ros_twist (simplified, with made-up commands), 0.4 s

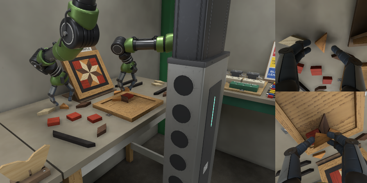R 336 -135 79, 5 16 -99, 31 94 17, 31, tips 0 -25 145, 12 23 146, -12 23 147. L 534 139 43, 0 0 -100, -19 -98 0, 55, tips 0 37 146, 12 -35 147, -12 -35 147. Base. Camera -352 642 426, 58 -74 -34, -79 -61 -1

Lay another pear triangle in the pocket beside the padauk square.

right_twist: {linear: {x: -0.019, y: 0.039, z: -0.001}, angular: {x: -0.11, y: 0.02, z: 0.46}}
right_gripper: {position: 0.016}
right_thumb: {thumb_x: 0.000, thumb_y: 0.000, thumb_z: 0.000}
right_index: {index_x: 0.000, index_y: 0.000, index_z: 0.000}
right_middle: {middle_x: 0.000, middle_y: 0.000, middle_z: 0.000}
left_twist: {linear: {x: 0.000, y: 0.000, z: 0.000}, angular: {x: 0.00, y: 0.00, z: 0.00}}
left_gripper: {position: 0.055}
left_thumb: {thumb_x: 0.000, thumb_y: 0.000, thumb_z: 0.000}
left_index: {index_x: 0.000, index_y: 0.000, index_z: 0.000}
left_middle: {middle_x: 0.000, middle_y: 0.000, middle_z: 0.000}
cmd_vel: {linear: {x: 0.000, y: 0.000}, angular: {z: 0.000}}
